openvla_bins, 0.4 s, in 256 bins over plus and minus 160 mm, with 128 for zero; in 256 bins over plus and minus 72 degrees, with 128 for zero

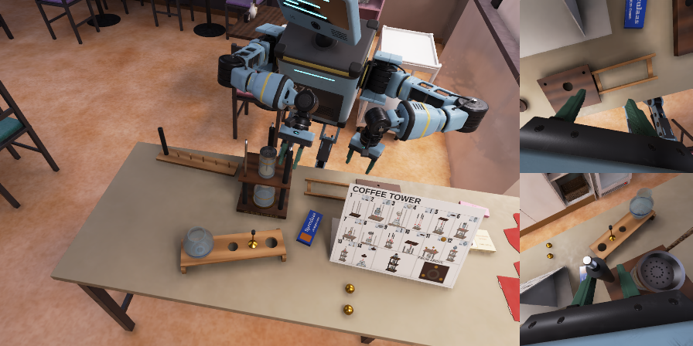R 94 -32 999, -28 94 19, -92 -31 23, 38. L 374 -29 1133, -6 68 73, -78 -49 39, 72. Base. Camera 993, 5 -67 -74

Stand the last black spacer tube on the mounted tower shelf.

138 84 121 128 128 129 88 128 128 128 128 128 128 167 128 128 128
